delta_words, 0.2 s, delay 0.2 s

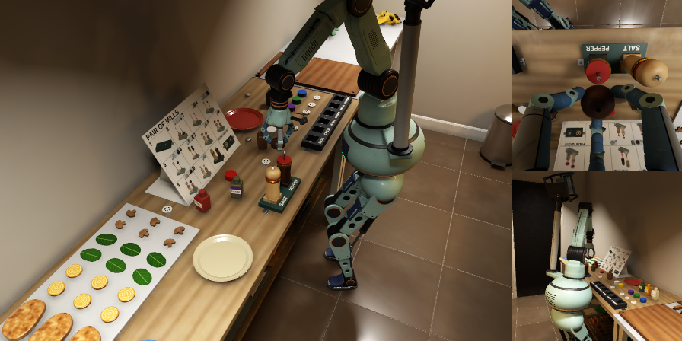R 73 899 1277, 0 100 0, -84 0 -55, 46, tips 0 -29 146, 28 16 146, -27 16 146. Base. Camera 1088, -1 63 78, 100 1 0

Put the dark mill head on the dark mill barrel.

R down 1 near 3 tipnear 1 ccw 1 close 15t500510497i487492496m513492495 B500500500
